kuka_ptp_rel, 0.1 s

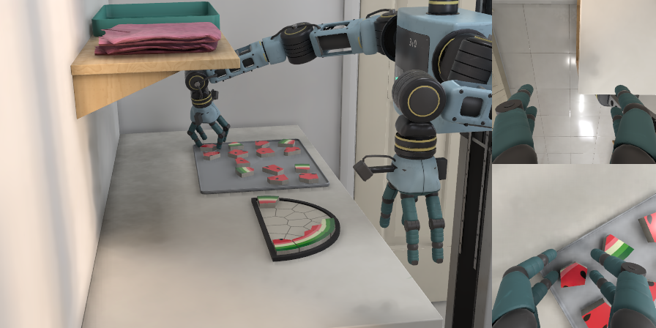R joints 80 47 -104 41 -96 80 27, 519 -548 28, -18 -29 -94, -87 50 1, 47, tips 19 -32 131, 19 31 131, -19 32 131, -19 -32 131. L joints 108 117 -100 124 -93 99 -82, 282 479 162, 0 0 -100, 0 -100 0, 112, tips 19 66 131, 19 -66 131, -19 -66 131, -19 66 131. Torso joints 632. Base. Camera 637 1388 602, -11 -94 -32, -99 12 -2

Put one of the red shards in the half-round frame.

R: PTP_REL {A1 -0.10, A2 -0.20, A3 0.03, A4 -0.36, A5 0.05, A6 -0.06, A7 -0.15}
R: GRIP(47.5)
